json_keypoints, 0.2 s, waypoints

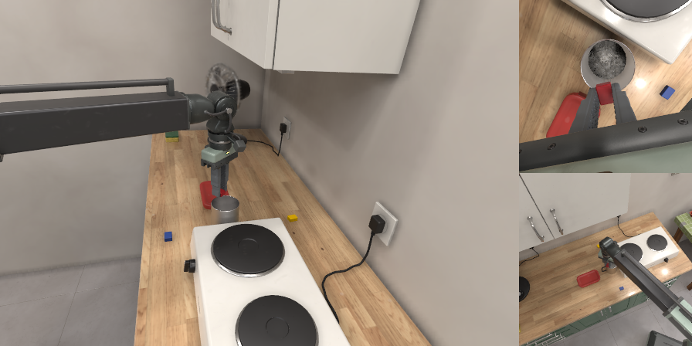R 440 757 135, -1 0 -100, -4 -100 0, 21. Camera 882 138 610, -40 79 -48, 87 49 8
{"arm": {"points": [441.0, 757.1, 254.9, 441.2, 778.0, 134.9, 439.6, 736.7, 134.9]}}

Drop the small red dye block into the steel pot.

{"arm": {"points": [468.4, 745.3, 255.7, 468.1, 763.3, 135.7, 469.5, 727.9, 135.7]}}
